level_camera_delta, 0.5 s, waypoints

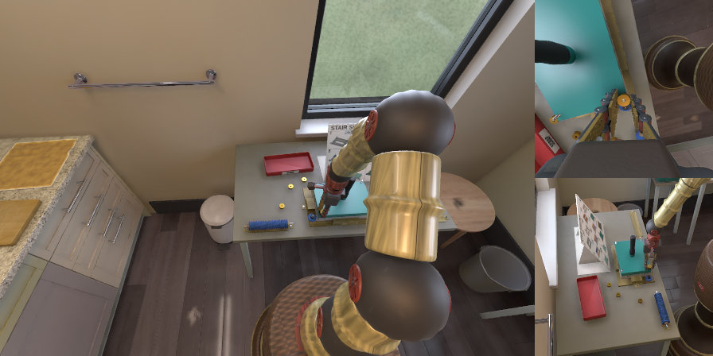R 242 855 468, 0 100 0, -17 0 -98, 23. Base. Camera 951, 0 80 60, 100 0 0

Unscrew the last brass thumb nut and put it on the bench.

R500500500500398500490 B500500500
